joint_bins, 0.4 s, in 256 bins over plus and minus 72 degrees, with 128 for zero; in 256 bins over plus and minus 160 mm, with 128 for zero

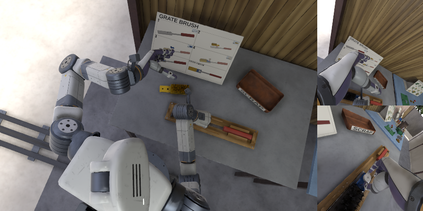R joints 10 3 -34 105 -30 -112 85, 455 -140 56, 0 1 -100, 45 -89 -1, 21, tips 15 21 124, 15 72 126, 6 43 74, -10 40 66, -21 39 60. L joints 53 36 -38 144 34 -94 139, 478 62 451, 44 -83 -35, -80 -54 27, 96, tips 15 12 123, 21 -106 124, 4 -106 125, -13 -107 122, -28 -104 102. Torso joints 838. Base. Camera 121 -81 1300, 22 12 -97, 50 -86 1

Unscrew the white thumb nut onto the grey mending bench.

128 126 129 125 127 128 131 57 128 128 128 128 128 128 128 128 128 128 128 128 128 128 128 128 128 128 128 128 128 128 255 128 128 128 128 128 128 128 128 128 128 128 128 128 128 128 128 128 128 128
